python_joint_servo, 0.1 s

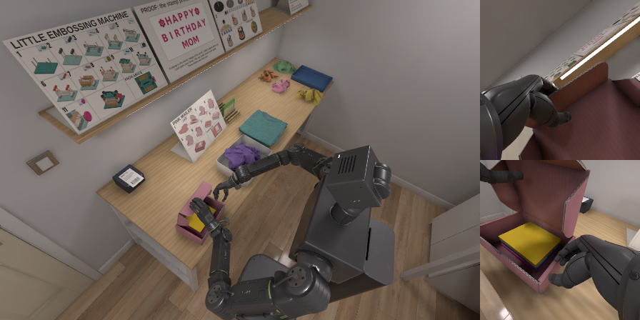R joints 42 46 -74 91 58 -27 44, 502 -121 82, -14 48 -86, 98 20 -5, 24, tips 12 21 105, 18 58 106, 4 58 105, -11 58 103, -23 60 91. L joints 39 24 -88 81 -87 -69 130, 559 17 209, 94 -25 -21, -20 6 -98, 24, tips 13 -23 104, 18 -60 105, 5 -59 105, -11 -57 102, -23 -57 92. Torso joints 891. Base. Camera 247 430 1169, 20 -60 -77, -89 -45 12
right.servo_j([0.725, 0.808, -1.290, 1.593, 1.007, -0.474, 0.776])
right.gripper.move(0.024)
right.move_thumb(0.012, 0.021, 0.105)
right.move_index(0.018, 0.058, 0.106)
right.move_middle(0.004, 0.058, 0.105)
right.move_ring(-0.011, 0.058, 0.103)
right.move_little(-0.023, 0.060, 0.091)
left.servo_j([0.681, 0.422, -1.528, 1.422, -1.515, -1.199, 2.265])
left.gripper.move(0.024)
left.move_thumb(0.013, -0.023, 0.104)
left.move_index(0.018, -0.060, 0.105)
left.move_middle(0.005, -0.059, 0.105)
left.move_ring(-0.011, -0.057, 0.102)
left.move_little(-0.023, -0.057, 0.092)
torso.move(0.891)
base.move(0.000, 0.000, 0.000)

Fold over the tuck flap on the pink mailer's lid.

right.servo_j([0.729, 0.792, -1.302, 1.565, 1.023, -0.481, 0.762])
right.gripper.move(0.030)
right.move_index(0.017, 0.069, 0.107)
right.move_little(-0.023, 0.059, 0.091)
left.servo_j([0.681, 0.408, -1.528, 1.381, -1.497, -1.174, 2.284])
left.gripper.move(0.026)
left.move_thumb(0.012, -0.022, 0.104)
left.move_index(0.017, -0.063, 0.103)
left.move_middle(0.003, -0.061, 0.104)
left.move_ring(-0.010, -0.061, 0.101)
left.move_little(-0.023, -0.060, 0.092)
torso.move(0.890)
